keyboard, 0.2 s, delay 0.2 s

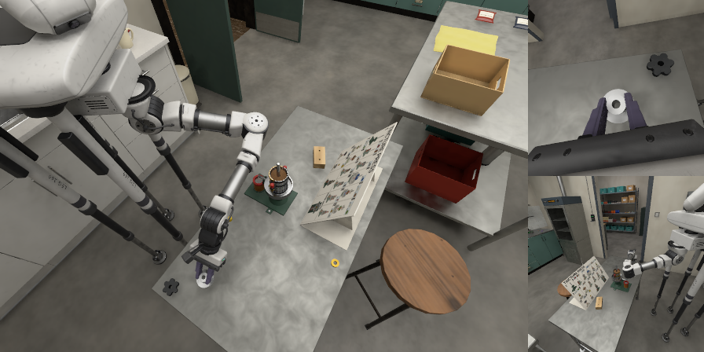R -241 858 166, -27 79 -55, -90 0 43, 29. Base. Camera 928, -4 84 54, 100 5 0

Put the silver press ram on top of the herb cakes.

> d18 r26 w37 q6 x8
